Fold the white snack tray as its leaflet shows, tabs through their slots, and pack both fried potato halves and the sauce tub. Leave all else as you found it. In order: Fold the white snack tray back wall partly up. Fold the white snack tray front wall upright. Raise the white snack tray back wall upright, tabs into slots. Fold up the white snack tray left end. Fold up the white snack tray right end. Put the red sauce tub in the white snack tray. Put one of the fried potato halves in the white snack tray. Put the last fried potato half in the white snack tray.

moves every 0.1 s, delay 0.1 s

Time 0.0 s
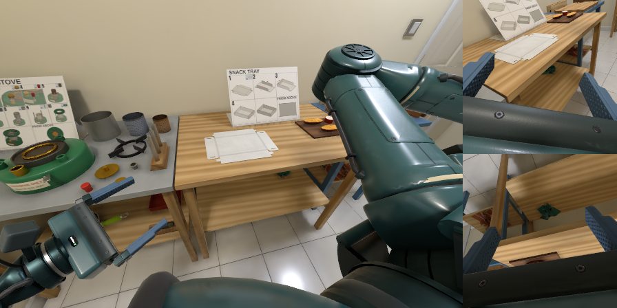C538 R616572317497590544401502489110e552512329 L456567300562507578571538441110e439615205

hold
B501498499
B505494498
B511488496
B516483494
B520477493
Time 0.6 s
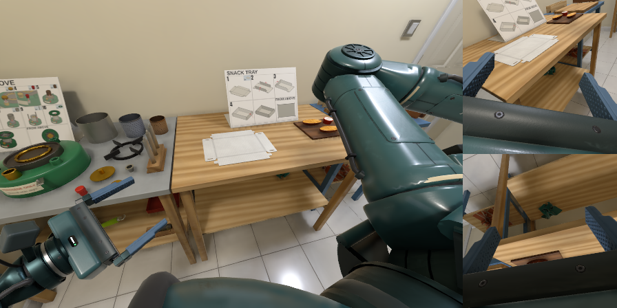C538 R616572317497590544401502489110e551512328 L456567300562507578571538441110e438615204

B524472491
B528468490
B530466489
B531464488
B532463488
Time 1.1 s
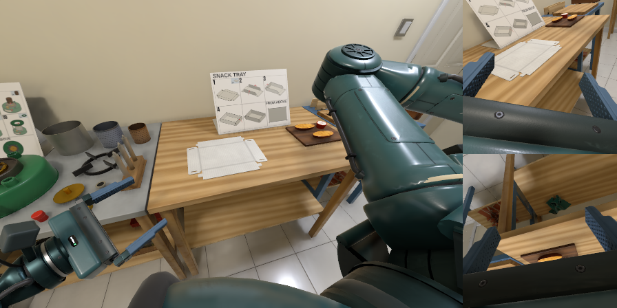C538 R616572317497590544401502489110e550512327 L456567300562507578571538441110e438615202

B532463488
B531465488
B529467489
B526470490
B522474491
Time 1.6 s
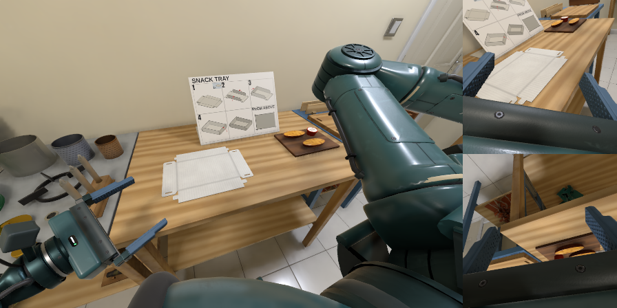C538 R616572317497590544401502489110e550512327 L456567300562507578571538441110e438615203

B518479493
B514484495
B509490497
hold
hold
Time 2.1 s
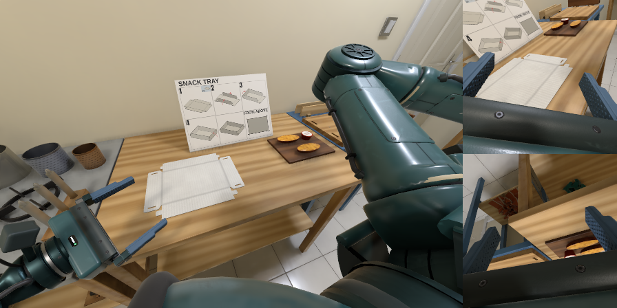C538 R616572317497590544401502489110e551512329 L455567300562507578571538441110e438615204

hold
hold
hold
R509492515499498492493
R517483531498495485486
R519479541498494482500
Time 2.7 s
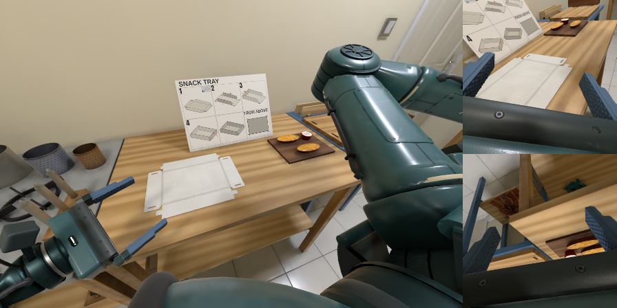C538 R617571319500590543401506488109e550513329 L455567300562507578571538441110e438615205

R519479542499495481490
R518479543500495480500
R517480544501495480494
R516480545502496481500
R516480545502497481494
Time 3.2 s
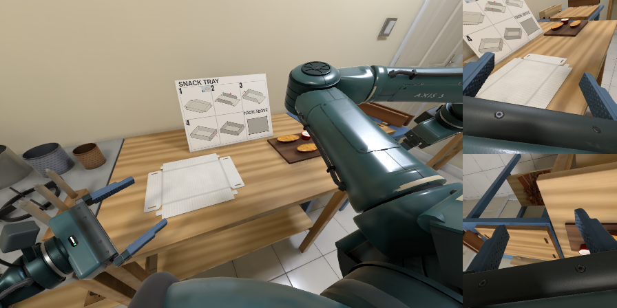C538 R627560342526586543410538478083e538520330 L456567300562507578571538441110e439615205

R515481545503497481500
R514482544504497480495
R513482544504497480500
R511483544504496481494
R509484544505496481500
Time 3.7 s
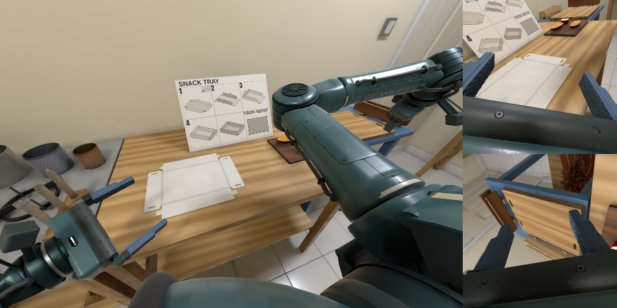C538 R634549366551570549430568476072e533529331 L456567300562507578571538441110e439615205

R507484543506496481495
R503485543506496481500
R500485542505495481494
R496486541505495481500
R493487539505495481494
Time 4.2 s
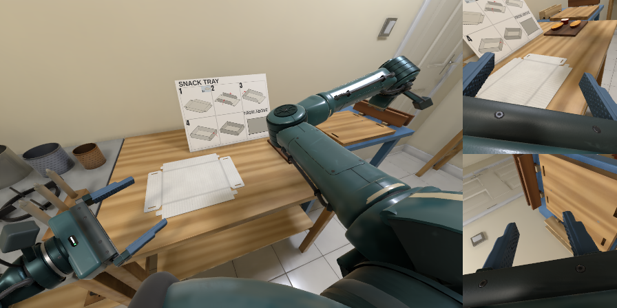C538 R636541389567545559459589479055e532541331 L456567300562507578571538441110e439615205

R488488538505494482500
R484488537504493482494
R480488536503492482500
R476489534503492482493
R473489531502492482500
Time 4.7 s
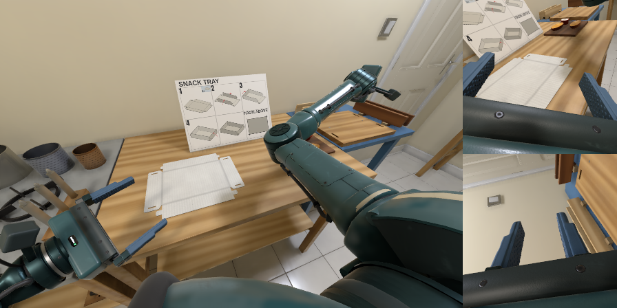C538 R629535409570517569492598483043e533552330 L456567300562507578571538441110e439615205

R470488530501491482494
R468486528501491482500
R467486525501491483494
R465485523501490483500
R465483521501490482493
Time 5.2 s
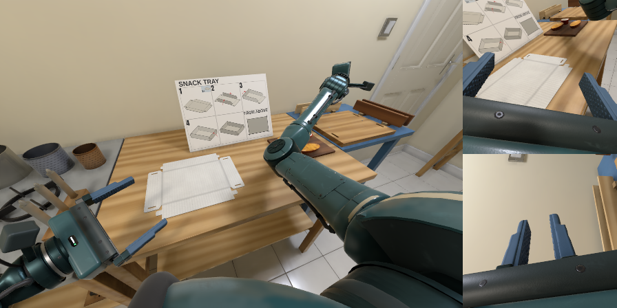C538 R613528424560494580526596487024e535561328 L456567300562507578571538441110e439615205

R464482519501490483500
R464481516501490483494
R463480514501489483500
R464481512501489483497
R463482510501489484500
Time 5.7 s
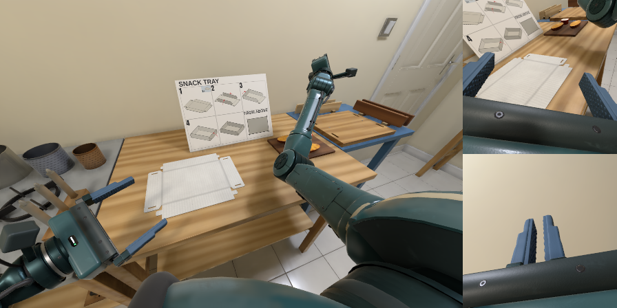C538 R594519433540477589556583496011e543569326 L456567300562507578571538441110e439615205

R463484509501489484494
R462486506501488484500
R465489504500489485500
R478494502500493490500
R492497501
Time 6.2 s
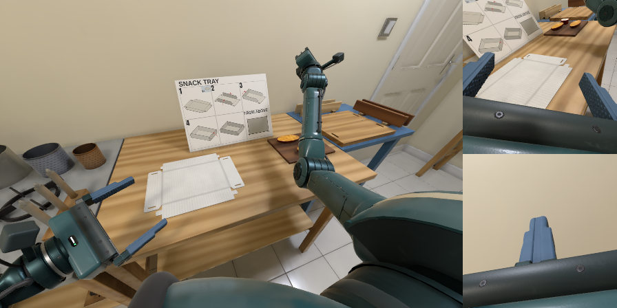C538 R574511437514468594577563509000e557572325 L456567300562507578571538441110e438615205

R499499500
hold
hold
hold
R484498500500495493500 L499501502495499503500
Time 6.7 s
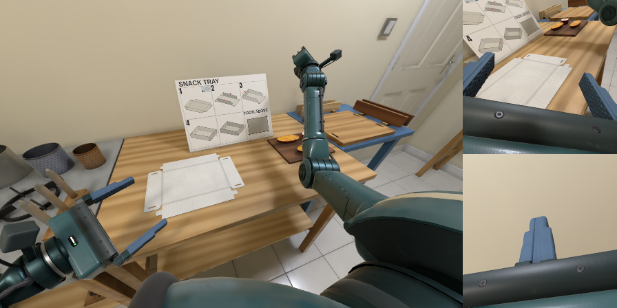C538 R572511438511468594579560511000e559572325 L456567300562507578571538441110e439615205

R468497499499490487500 L497502504490499505495
R462500498498488484500 L495503505488499507500
R461503496498488484500 L495503505487498507496
R461506494498488484500 L496502505487498507500
R462509491497488484500 L496502504487498507500
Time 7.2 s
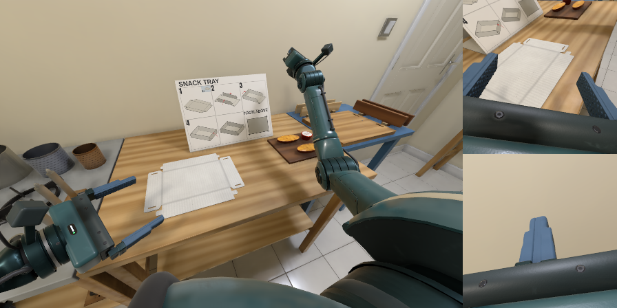C538 R558510437490469595587543523000e572570323 L454568302559525577569534436103e429613214

R463513489497488484500 L496503504487498507500
R463515486497488484500 L496503504487498507496
R463517483497488483500 L496503504487498507500
R464518481496489483500 L496502504487498508500e477482529
R465520478497489484500 L496502504487498508500e471478527
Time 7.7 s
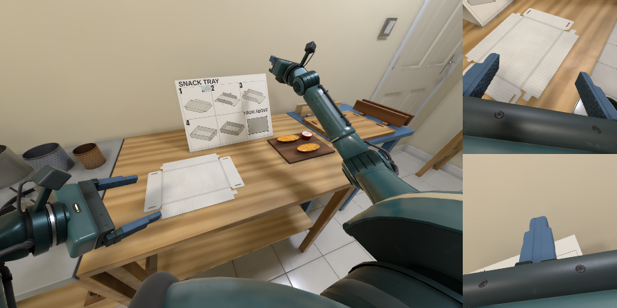C538 R539517430464481591590519540000e586563320 L452569304551550570568526432099e418608229

R465521476497488484500 L495503504487498507495e469475524
R466522474497488484500 L496503503487498507500e471473522
R468521472498488484500 L496502503487498507500e474471521
R469522471498488484500 L496502504487498507500e477471521
R471522472498488484500 L496502504487499507495e481471520
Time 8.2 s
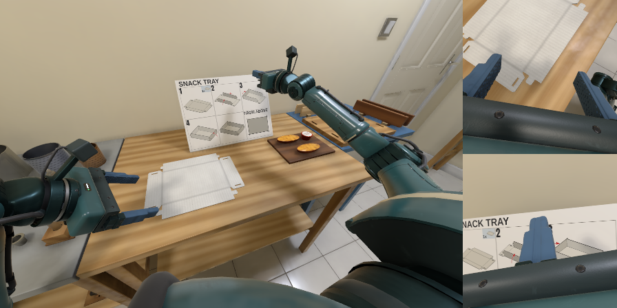C538 R521529418443499582582496557000e595556317 L450570307540571557568519429094e403594242

R473522471498487484500 L497502503487499507500e484471520
R476523471498487484500 L497502503487498507500e486471519
R478523471498488485500 L496502503487498507500e489471518
R481524472497488485500 L496501504487498507496e491471517
R484525472496487485500 L497501504487498507500e493472516
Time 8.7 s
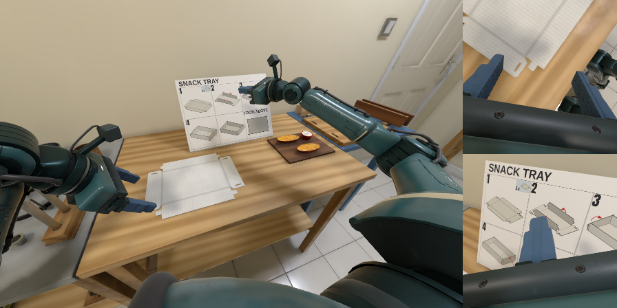C538 R508541403429520568564477573000e598552316 L448571308528588539568510428089e395579252

R486526472495487486500 L497502503487498507500e496473516
R488527472495487487500 L498502503487498507500e497474515
R490526472494486487500 L498501504488498507495e499473515
R492525471494486487500 L498501504488499507500e500473514
R493524470494486487500 L498501505489498505494e500473512
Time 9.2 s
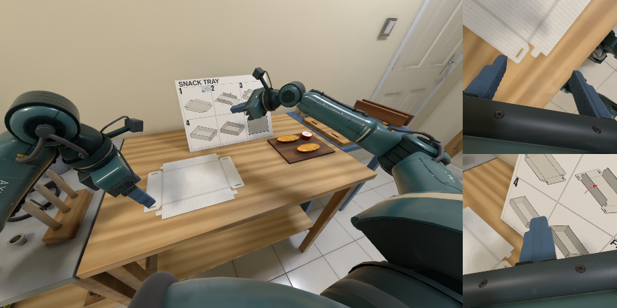C538 R501555388424544547538471588000e598551316 L446572310515597518570502429080e392564261

R495524470493486487500 L499501511496497500500e494479503
R496523470492486488500 L501501518505496495494e491489495
R497521469492486488500 L502501521511496492500e489494490
R498519468493487488500 L504501523512496491494e489497489
R500518468494487487500 L505502524512496491500e493503491
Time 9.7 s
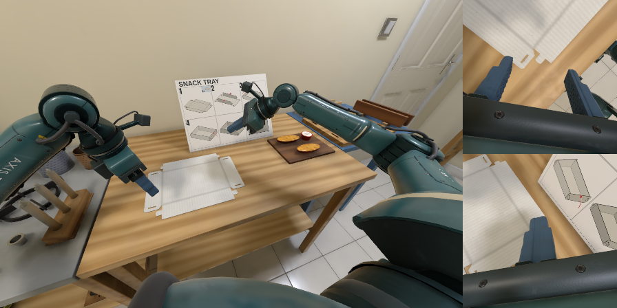C538 R498567372428566521508477597000e596551317 L446573317516597517574499433068e390555262

R501517469494486487500 L506503525512496491493
R502515470493486487500 L508503524511496491500
R504514471494487486500 L508503524511496491495
R506511472495487486500 L508503523511496491500
R507509474495488487500 L507503520509497493500
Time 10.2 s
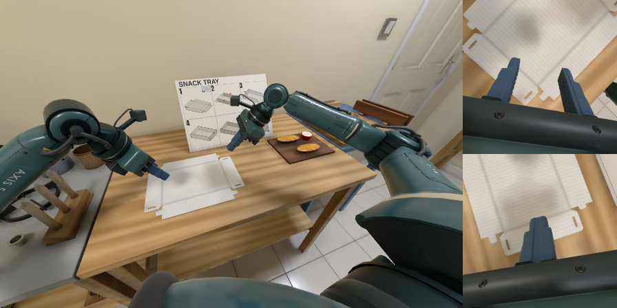C538 R499575355443582497480490597000e592550320 L449574330529588538579500438050e388559259

R505505484497493492500 L505502512505498496500
R502502494499497497500
L500500500501500499500
hold
hold
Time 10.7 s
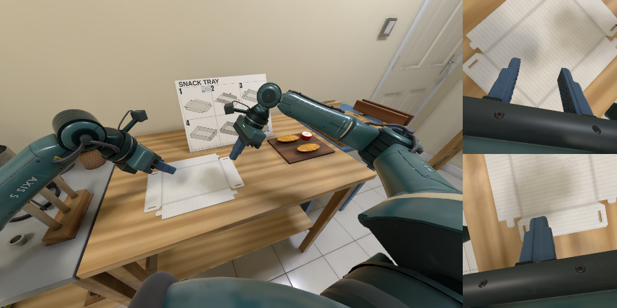C538 R501578348455588487468497595000e590549322 L451575336534582546581500441050e389563258

L506509507
L512518516
L518528524500499500500
L521533528
L520534526
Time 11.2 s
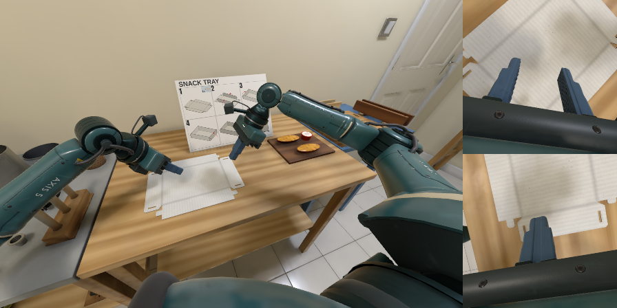C538 R501578348455588487468497595000e590549322 L456582342534582546581500441050e394566261

L517530522
L511524514500499500500
L505519507
L502516503
L501515501
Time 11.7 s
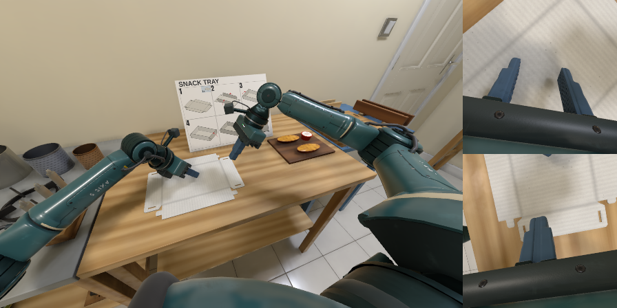C538 R501578348455588487468497595000e590549322 L463596351534582546581499442050e402571266

L500510500
hold
hold
L502506493
L504505486
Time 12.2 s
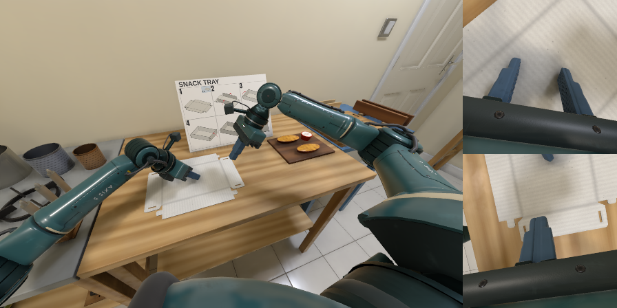C538 R501578348455588487468497595000e590549322 L463599352534581548581500442049e403572266

L506505481
R500500500 L506505480
L507504481
L506504482
L504504489
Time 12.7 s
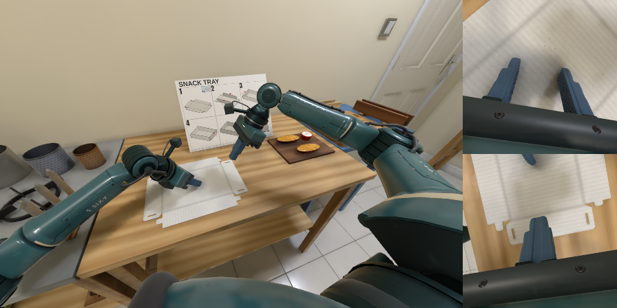C538 R501578348455588487468497595000e590549322 L466599343533581548582500442050e400574262

hold
hold
R490505507501500498500 L501504498
R479510514501499496500
R468515521502497494500
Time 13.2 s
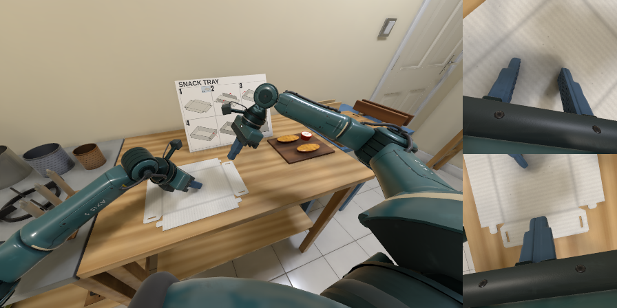C538 R498579350456589488468497595000e588550323 L467599342533581548582500442050e399574262

R463517526503497493500
R459519528503497493500e446497517
R458519528503497493500
R458519529504497492500
R459519528504497492500
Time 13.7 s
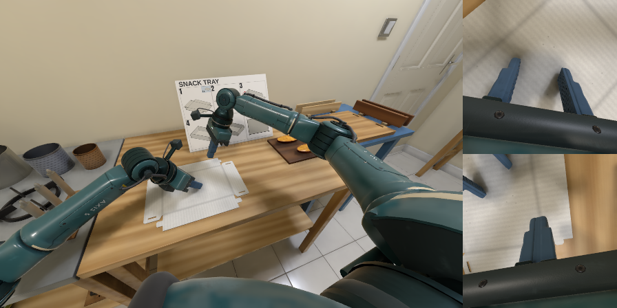C538 R478588363469594489462498592000e562550332 L467599342533581548582500442050e400574262

R462519526504498493500
R468519521504498493500
R480519514506499490500
R491518507507500486500
R498517504508500485500
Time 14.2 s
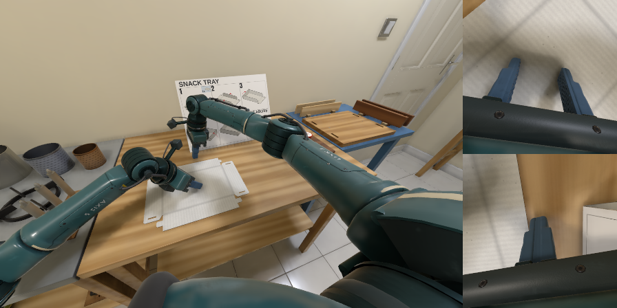C538 R463598374485599495458498591000e531547330 L467599342533581548582500442050e400574262

R499515502508500486500
R500510501505501491500
hold
hold
R502507495 L500506500
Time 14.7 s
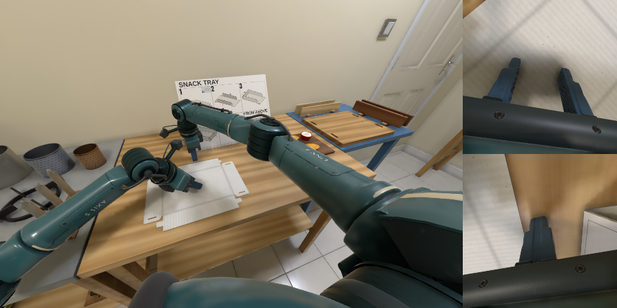C538 R462601375502600504458497591000e521546327 L467599342533581548582500442050e399574262

R504505489 L500508500
R505504487 L500508501
R503503491 L499508502
R501502496
R501501497
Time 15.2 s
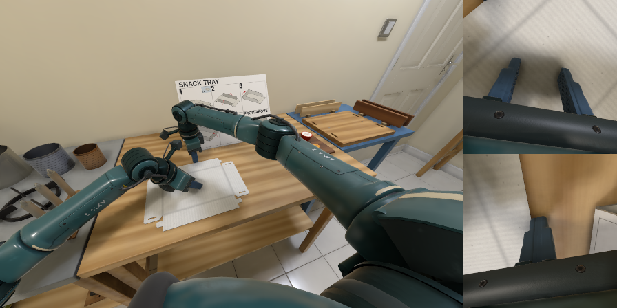C538 R463601371501600505458496591000e526547329 L467599342534581547581500442050e400574262

R501500497496499504500
R501498497494499509500
R501498497492499513500e523505505
R501498497491499516500
R501497496491501517500
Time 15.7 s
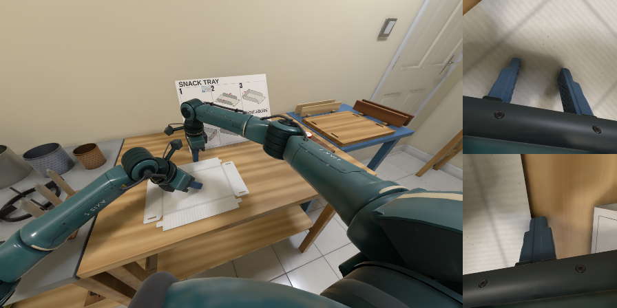C538 R464600371487599498458496591000e532548330 L467599342534581547581500442049e400574262

R501496496491503518500
R501494495491505517500
R502492494492506515500
R502490493494504511500
R502490492496502506500
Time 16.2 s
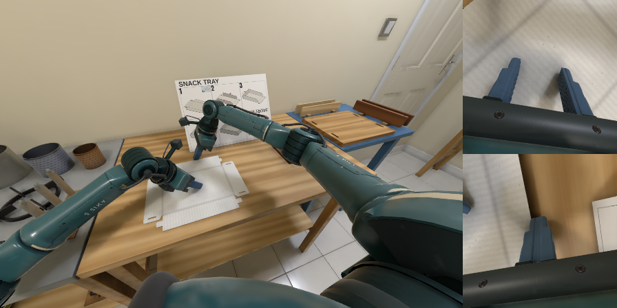C538 R464597370458590489467496594000e546554331 L467599341534581547581500442049e399574262

R502490492498500503500
R502491490
R503491488e510496501 L499508501
R504492486e511495501
R505496483
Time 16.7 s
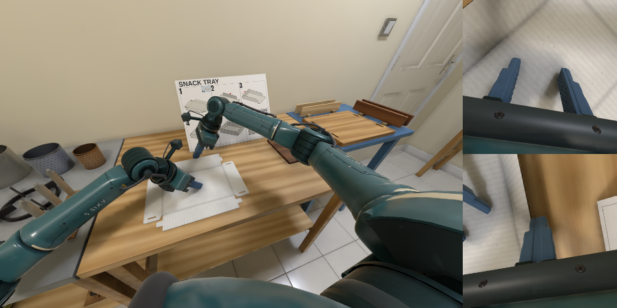C538 R465591366455588488468496595000e552554332 L467599341534581547581500442049e399574262

R506499480
R506503479 L499508500
R506503481
R504502488
hold
